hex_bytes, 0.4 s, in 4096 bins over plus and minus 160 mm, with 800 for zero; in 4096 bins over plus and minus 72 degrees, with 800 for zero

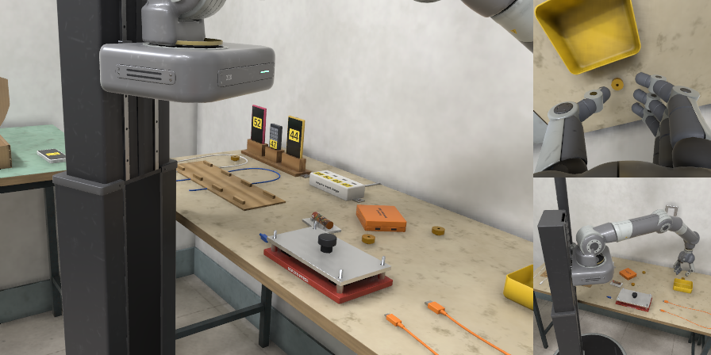R 586 388 895, 0 100 0, -25 0 97, 39, tips 0 -32 176, 30 30 178, 0 30 178, -30 30 178. Base. Camera 458, 2 30 96, 100 -5 0

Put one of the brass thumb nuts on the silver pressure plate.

7DB79E934800800800BE9800800800800800800800800800800800800800800800
